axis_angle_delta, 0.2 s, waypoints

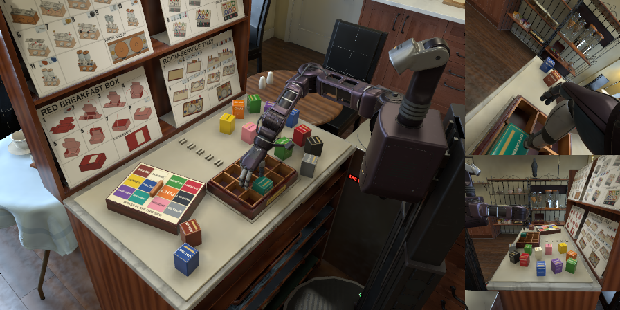R 440 7 125, -2 0 -100, 48 88 -1, 67, tips 12 -1 105, 20 79 106, 5 79 105, -8 34 51, -18 34 47. Base. Camera 277 918 994, 19 -74 -64, -96 -28 3

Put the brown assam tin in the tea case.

position: 3.5 5.2 0.2; rotation: -0.04 -0.08 -1.00 4.5; gripper: 6.8; thumb: 0.0 0.0 0.0; index: 0.0 0.0 0.0; middle: 0.0 0.1 0.0; ring: 0.0 0.0 0.1; little: 0.0 0.0 0.1
base: 0.0 0.0 0.0
